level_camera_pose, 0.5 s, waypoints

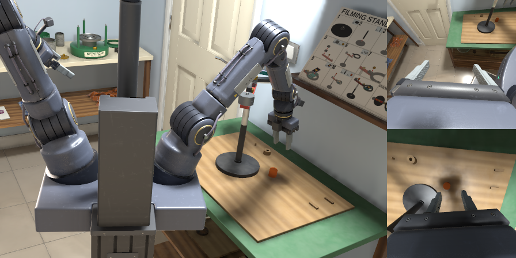R 417 767 1516, 18 98 11, 65 -3 -76, 49. L -390 523 1465, 54 64 55, 57 20 -80, 110. Base. Camera 1717, 4 44 90, 99 -10 0
R604692629518598511565497424049 L403631616554564555557520420110 B500500500

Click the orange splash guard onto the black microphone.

R601718632516598515566500425049
